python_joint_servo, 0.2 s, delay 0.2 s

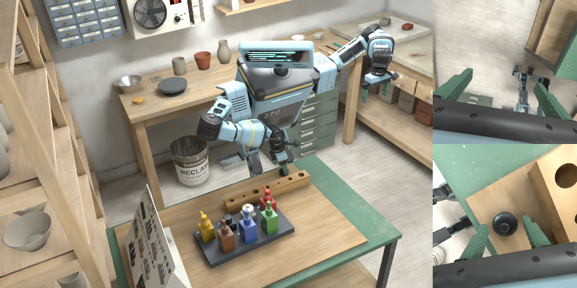R joints -44 137 60 134 84 -57 14, 373 -136 47, 6 20 -98, 97 -26 0, 61. L joints 20 117 29 120 123 -92 40, 368 364 278, 0 0 -100, 0 -100 0, 110. Torso joints 389. Base. Camera 1616 -870 1238, -77 26 -58, 38 92 -10
right.servo_j([-0.772, 2.386, 1.054, 2.333, 1.466, -0.999, 0.242])
right.gripper.move(0.061)
left.servo_j([0.352, 2.046, 0.506, 2.102, 2.147, -1.603, 0.697])
left.gripper.move(0.110)
torso.move(0.389)
base.move(0.000, 0.000, 0.000)

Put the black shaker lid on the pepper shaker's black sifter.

right.servo_j([-0.807, 2.399, 1.023, 2.322, 1.410, -0.973, 0.261])
right.gripper.move(0.015)
